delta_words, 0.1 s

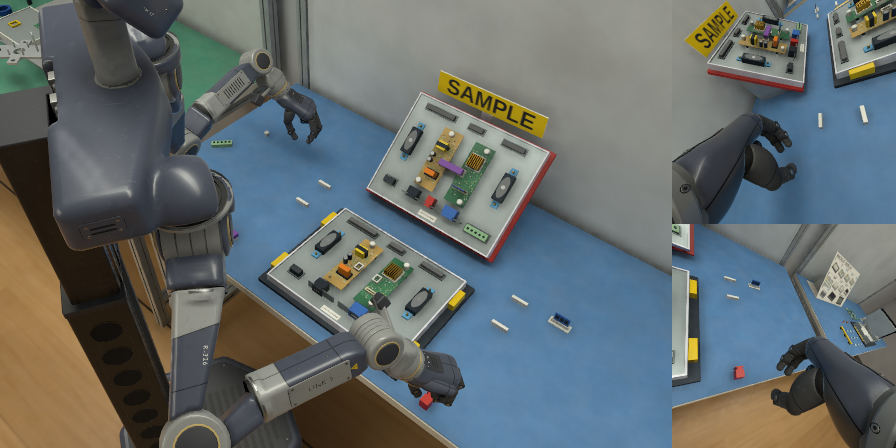R 178 1025 552, 0 100 0, 99 0 14, 28, tips 15 25 124, 24 68 125, 6 69 125, -10 41 66, -21 39 59. L -84 1075 1335, 1 100 0, -98 1 18, 24, tips 15 -27 124, 24 -67 125, 6 -67 125, -10 -40 67, -21 -40 59. Base. Camera 1978, 1 73 68, 100 -1 0

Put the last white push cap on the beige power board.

R open 1t500500500m500500500r500500500l501500500 L left 33 up 1 away 41 ccw 3 tipleft 1 open 1t500501500i500499500m501499499r500501499l500500500 B500500500
